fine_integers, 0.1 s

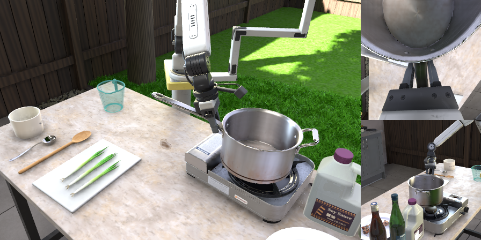R 580 38 220, 15 30 -94, 93 -38 2, 27. Camera 1305 -145 710, -84 9 -54, 10 100 2
57995,3778,22047,-24341,-16428,-4450,2714

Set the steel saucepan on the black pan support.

57170,6074,21770,-23664,-16517,-5035,9
